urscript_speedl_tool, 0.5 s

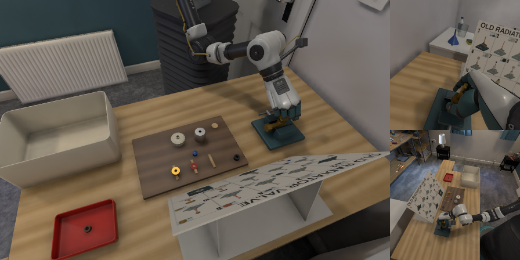R 304 479 442, 40 91 5, 21 -3 -98, 19, tips 16 23 124, 15 70 125, 7 44 75, -10 40 66, -21 39 59. Base. Camera 584, -1 79 61, 100 1 0

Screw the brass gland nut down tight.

speedl(in_tool([-0.051, -0.014, -0.023, 0.00, 0.00, 0.00]), a=5)
rq_move(210)
set_thumb([-0.002, -0.003, 0.002])
set_index([0.002, -0.003, 0.001])
set_middle([0.000, 0.000, 0.000])
set_ring([0.000, 0.000, 0.000])
set_little([0.000, 0.000, 0.000])
set_base([0.000, 0.000, 0.000])
